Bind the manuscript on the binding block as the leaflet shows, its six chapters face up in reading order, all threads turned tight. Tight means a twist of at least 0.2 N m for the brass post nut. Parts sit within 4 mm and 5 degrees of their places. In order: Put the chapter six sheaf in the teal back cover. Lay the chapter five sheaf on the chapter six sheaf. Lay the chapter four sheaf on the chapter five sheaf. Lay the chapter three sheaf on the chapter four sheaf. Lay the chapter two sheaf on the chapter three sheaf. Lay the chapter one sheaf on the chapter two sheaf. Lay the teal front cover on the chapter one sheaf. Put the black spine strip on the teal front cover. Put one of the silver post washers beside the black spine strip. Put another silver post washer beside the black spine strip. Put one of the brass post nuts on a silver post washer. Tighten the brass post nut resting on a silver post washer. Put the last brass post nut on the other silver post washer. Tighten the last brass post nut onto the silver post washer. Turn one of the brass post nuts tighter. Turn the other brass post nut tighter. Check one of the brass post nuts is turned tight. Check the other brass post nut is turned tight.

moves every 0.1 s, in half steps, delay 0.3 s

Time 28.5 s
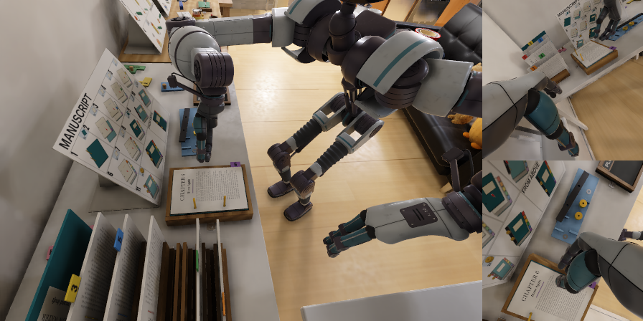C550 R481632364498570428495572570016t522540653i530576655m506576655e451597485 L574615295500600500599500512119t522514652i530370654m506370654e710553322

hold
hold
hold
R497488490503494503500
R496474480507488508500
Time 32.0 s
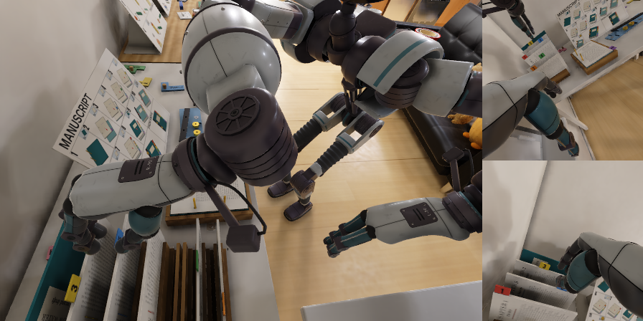C550 R460583278464592482407463498016t522540653i530576655m506576655e494548404 L574615295500600500599500512119t522514652i530370654m506370654e710553322

R500524500
hold
R500500500500500500500
hold
R500504500
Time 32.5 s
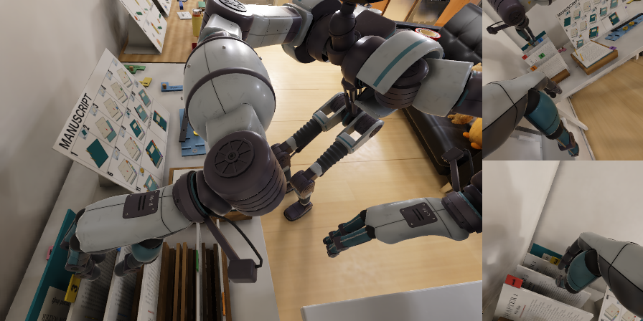C550 R459593274461590481409460494016t522540653i530576655m506576655e495556401 L574615295500600500599500512119t522514652i530370654m506370654e710553322

R500514500
R502526499
R502532499
R502532499
R502528501
R502524501
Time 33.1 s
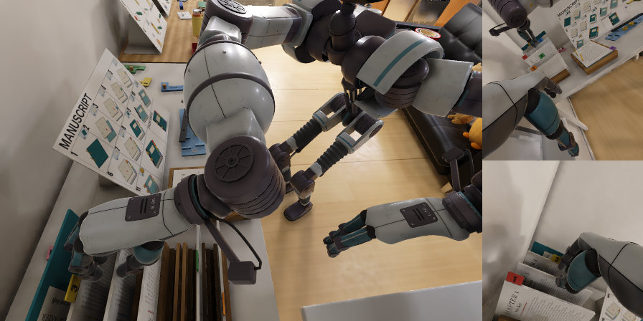C550 R460596273461590481409460494016t522540653i530576655m506576655e494558401 L574615295500600500599500512119t522514652i530370654m506370654e710553322

R500514500
hold
R500502500
hold
Rt500501500i500497500m500498500
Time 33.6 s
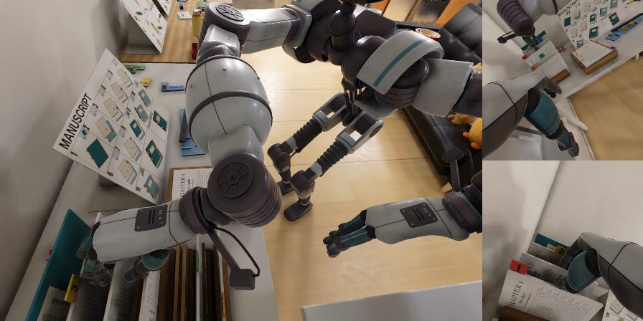C550 R460602274461590481409460494015t522540653i530576655m506576655e493561401 L574615295500600500599500512119t522514652i530370654m506370654e710553322

Rt500505500i500494500m500495500
Ri500494500m500495500
Rt499504500i500493500m500495500
Rt499504500i500493500m500494500
Rt500499500i500498499m500494500
Rt500504499i500495498m500499499
Rt501513496i500491496m500498498
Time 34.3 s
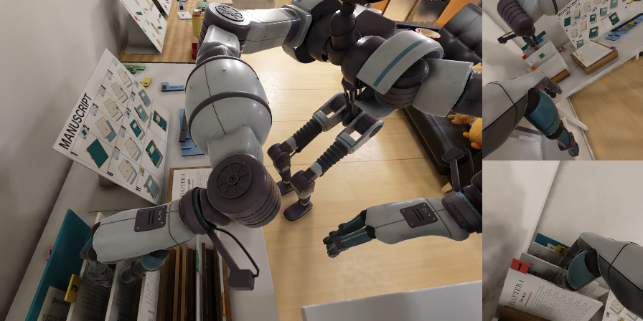C550 R460602274461590481409460494005t522545653i530570655m506571655e493561401 L574615295500600500599500512119t522514652i530370654m506370654e710553322

Rt502520493i500487495m501496497
Rt502522492i499485494m501494497
Ri499484494m501493497
hold
hold
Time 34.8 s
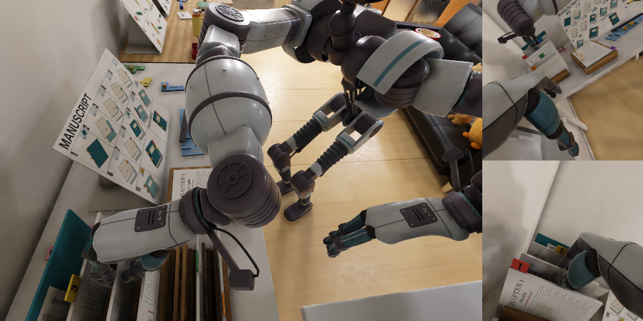C550 R460602274462590481409460494001t522546653i530567655m506568655e493561401 L574615295500600500599500512119t522514652i530370654m506370654e710553322

R498488501500498494500
R498476501501498489500
R496462501502498485500
R498456501503496480500
R496444501503496480500
R496434499503498482500
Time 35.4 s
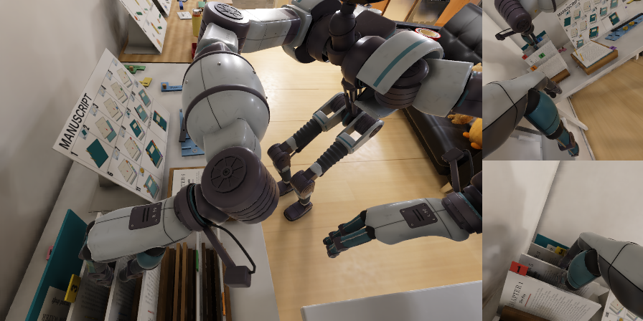C550 R460600274466592481407464493000t522546653i530566655m506567654e493560401 L574615295500600500599500512119t522514652i530370654m506370654e710553322

R498422499500498487500
R502412501500498494500
R506402513499500496500
R509400524497504497500
R511406545494506495500t503522492i499487495m500495497
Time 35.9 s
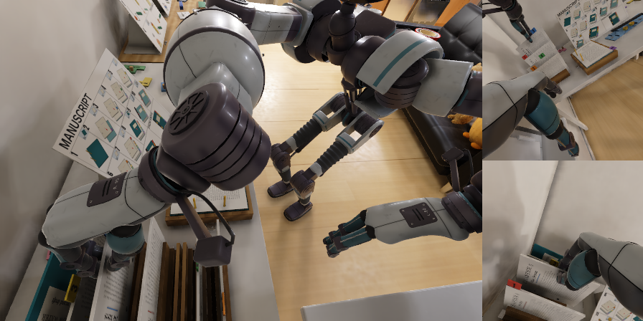C550 R460582273482597483403480490000t521546653i530565655m506567654e497550401 L574615295500600500599500512119t522514652i530370654m506370654e710553322

R518420559491508492500
R520450573487512483500e450454569
R521482577483518478500e444462579
R520504580482520474500e442474578
R520514575483520472500e443492575
